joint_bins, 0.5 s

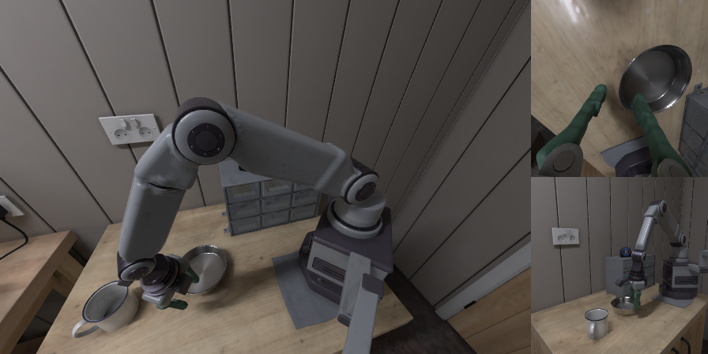R joints -48 58 93 -16 38 49, 315 300 79, 5 -20 -98, 23 -95 21, 41. Camera 43 383 565, 40 -72 -57, -87 -48 0

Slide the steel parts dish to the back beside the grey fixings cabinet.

135 151 119 119 112 122 104
